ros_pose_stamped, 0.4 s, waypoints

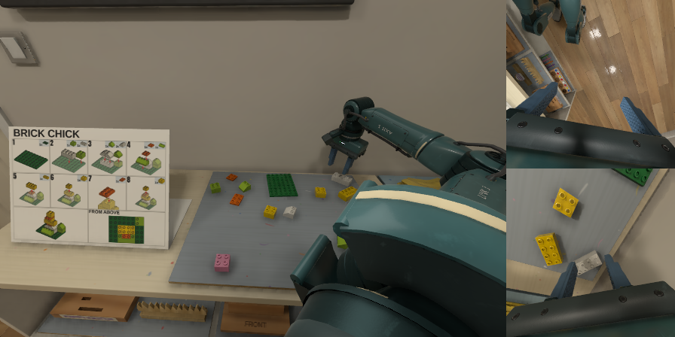R 252 -705 83, 9 -12 -99, 97 -23 12, 48. L 282 306 277, 0 0 -100, 0 100 0, 110. Base. Head -49 32. Camera 88 -67 444, 56 -64 -53, -75 -66 0
right_pose: {position: {x: 0.2521, y: -0.7046, z: 0.0833}, orientation: {x: 0.783, y: 0.617, z: -0.003, w: 0.076}}
right_gripper: {position: 0.0484}
left_pose: {position: {x: 0.2821, y: 0.3065, z: 0.2771}, orientation: {x: 0.000, y: 1.000, z: 0.000, w: 0.000}}
left_gripper: {position: 0.1100}
base: {forward: 0.0000, left: 0.0000, turn_left: 0.000}
head: {pan: -0.851, tilt: 0.562}

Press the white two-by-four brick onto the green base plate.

right_pose: {position: {x: 0.2482, y: -0.7421, z: 0.0551}, orientation: {x: 0.783, y: 0.616, z: -0.006, w: 0.082}}
left_pose: {position: {x: 0.2821, y: 0.3064, z: 0.2770}, orientation: {x: 0.000, y: 1.000, z: 0.000, w: 0.000}}
base: {forward: -0.0003, left: -0.0001, turn_left: 0.000}
